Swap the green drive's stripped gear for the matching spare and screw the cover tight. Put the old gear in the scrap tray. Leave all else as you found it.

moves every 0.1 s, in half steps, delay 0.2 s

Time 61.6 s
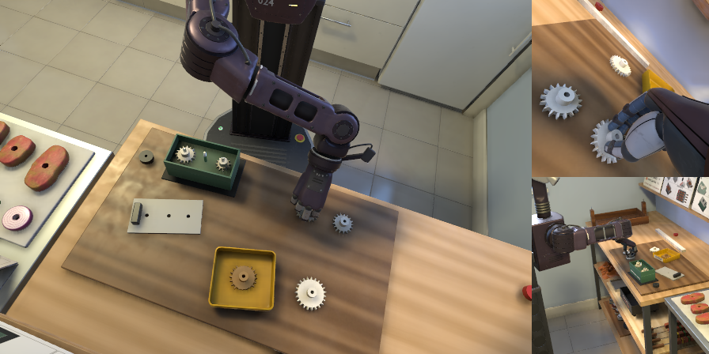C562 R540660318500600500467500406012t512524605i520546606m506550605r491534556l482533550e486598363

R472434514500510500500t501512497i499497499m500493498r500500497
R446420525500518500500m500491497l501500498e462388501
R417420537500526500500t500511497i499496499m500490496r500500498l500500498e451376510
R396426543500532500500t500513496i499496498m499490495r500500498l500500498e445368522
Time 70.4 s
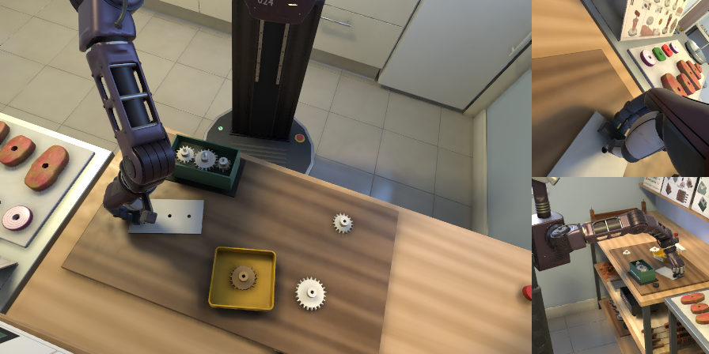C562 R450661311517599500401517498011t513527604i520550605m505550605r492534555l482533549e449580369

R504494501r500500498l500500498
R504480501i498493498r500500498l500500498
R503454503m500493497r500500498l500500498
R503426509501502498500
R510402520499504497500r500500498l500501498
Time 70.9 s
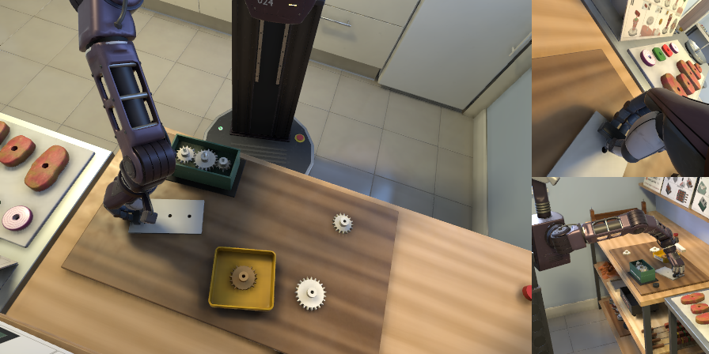C562 R450659311517599500401517498010t513527604i520549605m505549605r492534551l482533546e448577369

R520384536499508497500
R532388558499514496500e478414541
R546414586500520494500t501516495r499501498l500501499e488410544
R555458606501522492500e489428543
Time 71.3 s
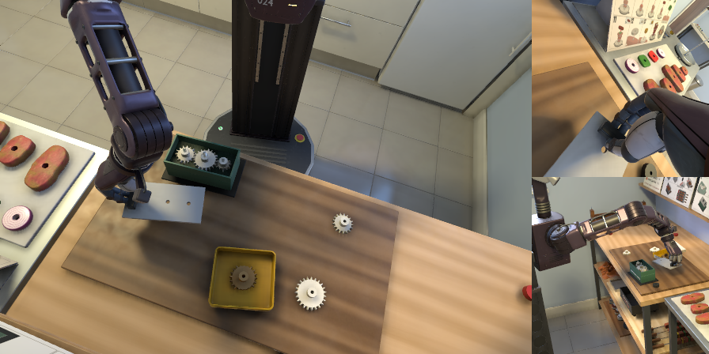C562 R452639316518598499402518502010t513527604i519549605m505549605r492534549l482534544e444562376

R560502616502524492500
R553530603502522494500
R542536580501516496500
R527526548501508496500
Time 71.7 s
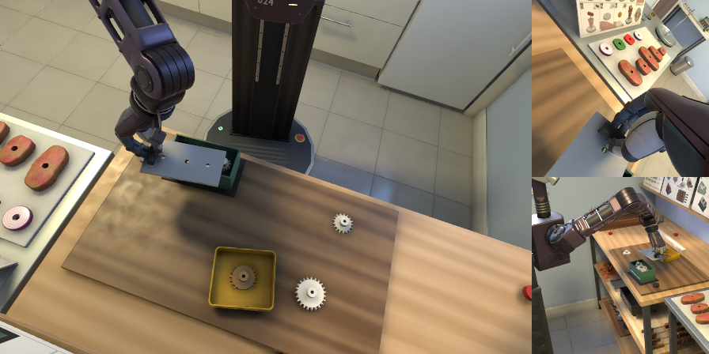C562 R464634339522597495404523518010t513526604i519549605m505549605r491535548l482534544e442552382

R514514523
R504504508501502498500
hold
hold
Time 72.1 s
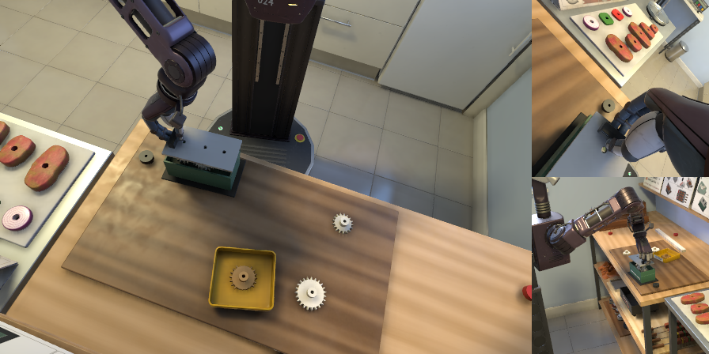C562 R467638345523597494405524522010t513526604i519549605m505549605r491535548l482534544e442553382

R501504503497498503500
R501510504494498505500
R501512504494500505500
R501510503
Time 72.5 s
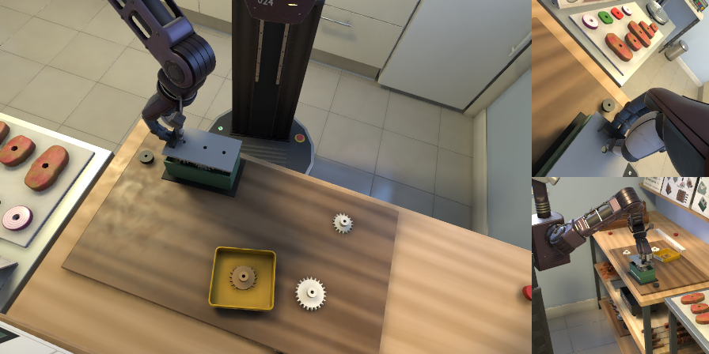C562 R467639345522597493405523521010t513526604i519549605m505549605r491535548l482534544e442553382

R502510501
R502512501
R502512501499500502500t501517494i500494498r500501499l500501499
R501512503501500504500
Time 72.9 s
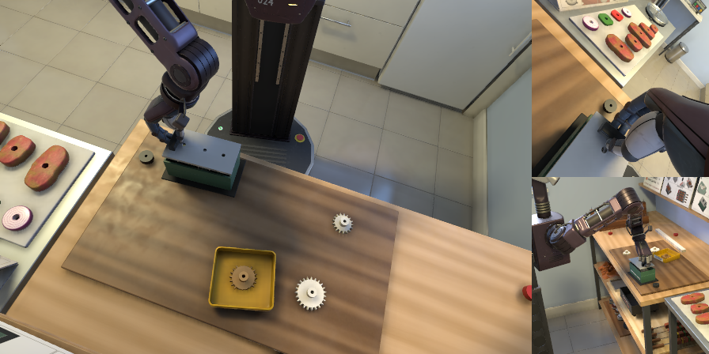C562 R467641345521597492405522521010t513526604i519549605m505549605r491535548l482534544e443554381

R504510501502500507500
R504508501503500511500
R504506501503500511500
R503504503501500511500
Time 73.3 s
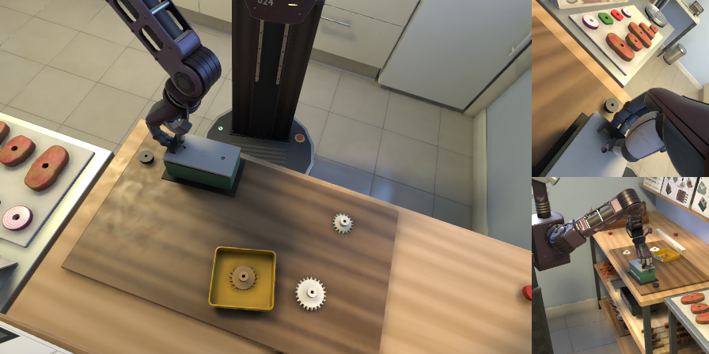C562 R467644345517598493404518521010t513527604i521549605m505549605r491535547l482535543e445555378

hold
hold
hold
Rt500508498i499497499m500496499
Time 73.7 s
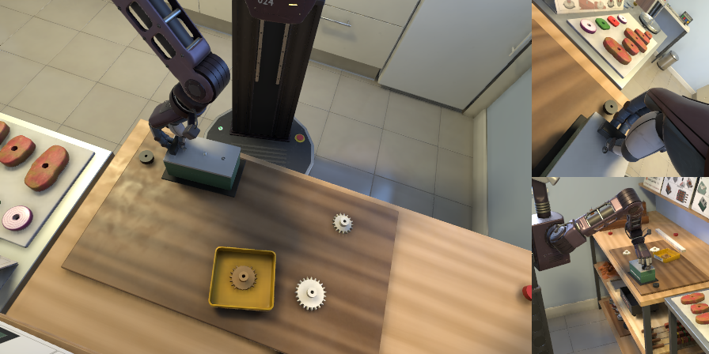C562 R467645345511599493403512521011t513527604i521550605m506549605r491535547l482535543e448555377

Rt500501500i500500501m500499500
R502498501t500498500i500502500m500502500
R502496501t500496500i500504500m500504500
R502490501t500494499i500508499m500508499r500500501l500500501e505490504
R502482501t500494500m500507500r500498503l501497503
R503474503t500497500r500499505l500499503
R501472503502494501500t500495500i499506500m500506500r500499503l500498505
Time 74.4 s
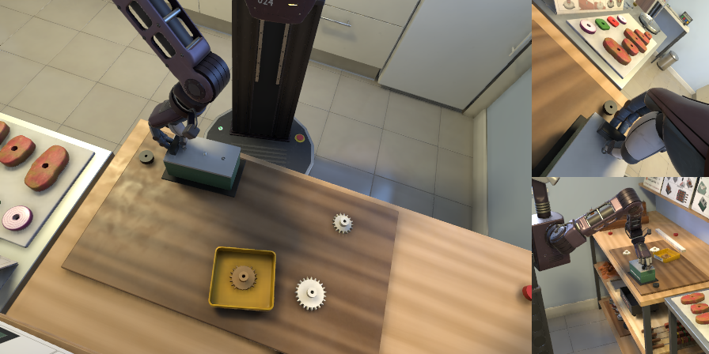C562 R467644345511599493403512521021t513522604i521555605m506555605r491535548l482535543e448554378

R489472501501464504500t500493500i499508500m500508500r500500502
R475476500502430507500r500501503l501499503
R463484503501406509500
R459498504501398509500r500500502l501500502e423506551
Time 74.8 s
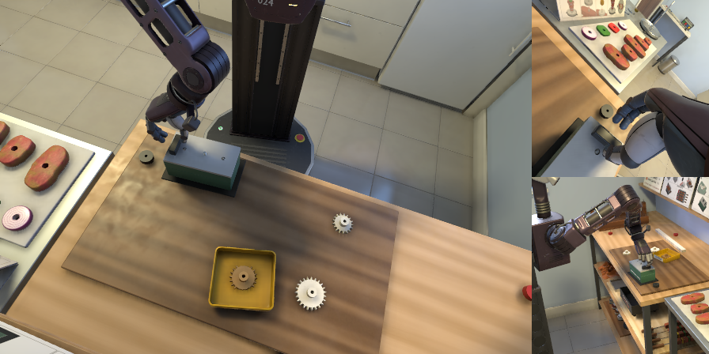C562 R466639345511599495401511506036t513515604i520563605m506563605r492534552l482533548e445550382

R459516504499396508500r500500501l500500501e398540558
R457532503497394510500e384570568
R457552503495398509500r500499501e383598576
R458568506493406508500e396606582
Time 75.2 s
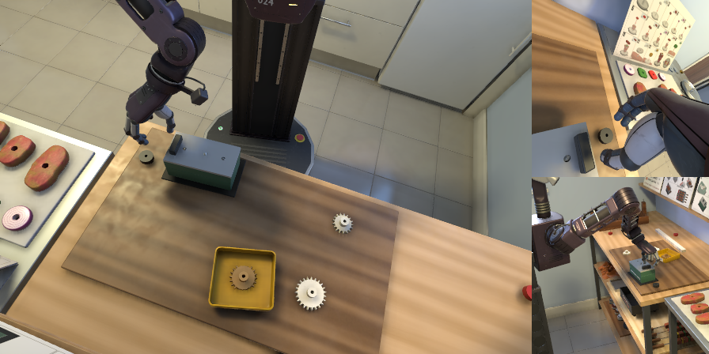C562 R457640346506600502420506440041t513513604i520566605m506566605r492535554l482533550e427556393

R469568505494434505500e429592564
R482554503497464503500e464566535
R494530500e486534512
Re494514506
